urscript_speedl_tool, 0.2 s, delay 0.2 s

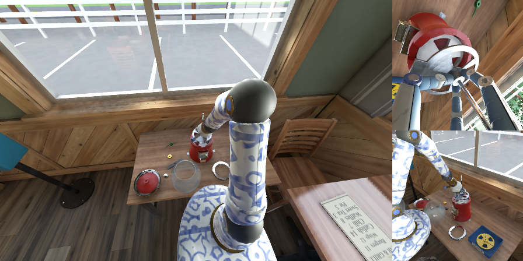R 40 639 547, -11 84 54, -16 -55 82, 17, tips 0 -17 134, 16 6 150, -14 5 150. Base. Head -7 49. Camera 883, 0 75 66, 100 0 0

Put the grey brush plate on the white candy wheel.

speedl(in_tool([-0.001, -0.004, 0.007, 0.00, 0.00, 0.00]), a=5)
rq_move(252)
set_thumb([0.000, 0.000, 0.000])
set_index([0.000, 0.000, 0.000])
set_middle([0.000, 0.000, 0.000])
set_base([0.000, 0.000, 0.00])
set_head([0.00, 0.00])
